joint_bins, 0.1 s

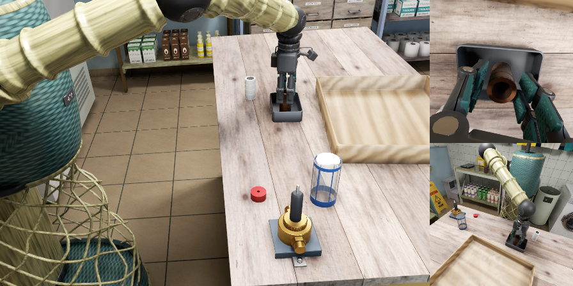R joints 113 -4 54 73 -54 -65 -108, 791 220 928, 0 -1 -100, -19 -98 1, 50. Torso joints 614. Camera 676 -892 1511, -9 82 -57, 100 7 -5

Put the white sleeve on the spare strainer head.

130 128 129 128 130 126 125 164 128
